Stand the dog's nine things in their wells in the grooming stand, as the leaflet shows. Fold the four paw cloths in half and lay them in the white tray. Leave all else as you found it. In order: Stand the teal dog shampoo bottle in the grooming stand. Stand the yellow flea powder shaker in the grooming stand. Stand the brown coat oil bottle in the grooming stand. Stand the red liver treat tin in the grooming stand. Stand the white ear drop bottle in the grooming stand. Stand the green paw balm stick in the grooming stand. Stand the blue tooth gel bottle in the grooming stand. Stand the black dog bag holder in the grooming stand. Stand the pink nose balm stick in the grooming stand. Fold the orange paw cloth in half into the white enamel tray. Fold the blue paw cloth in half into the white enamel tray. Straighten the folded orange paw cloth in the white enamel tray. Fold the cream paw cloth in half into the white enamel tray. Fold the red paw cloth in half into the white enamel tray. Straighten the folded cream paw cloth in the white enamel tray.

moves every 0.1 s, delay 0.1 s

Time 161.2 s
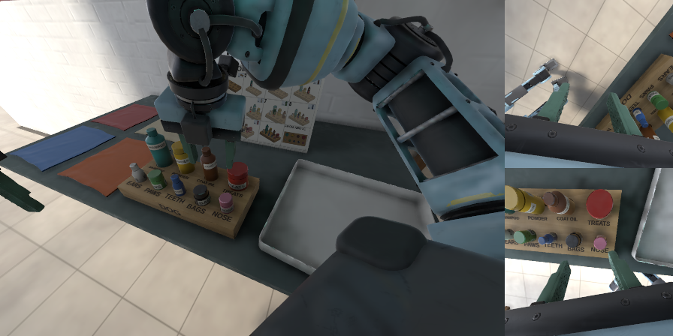C541 R477550314492598517598511485058e552512331 L417552282506600502502498600058e385505209 E465541

R492499505494516501500 L504498508500487499500e502502507
R491499505495516501500 L504498508500488499500e500506507
R491499505495516501500 L504498508500488499500e502503508
R491499505494516501500 L504497508500487499500
R492500505494516501500 L505498508500487499500
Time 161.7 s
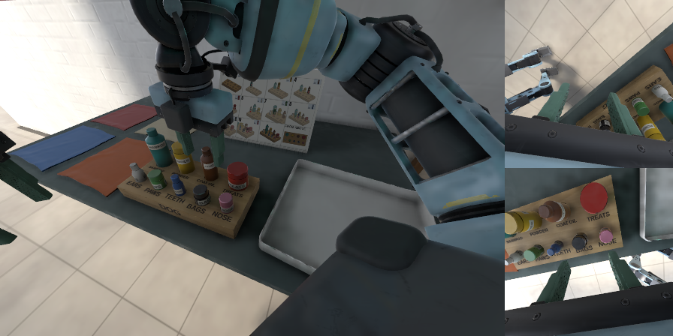C541 R472549317494600508589509455058e548512331 L419551286507600503478499597058e386506213 E465541

R491500505495516501500 L505498508500487499500
R490500505495516501500 L504498508500487499500
R490500506494516501500e496499499 L504498508500487499500
R491500506494516501500 L504497507500487499500
R491499506495515501500 L504497507500488499500
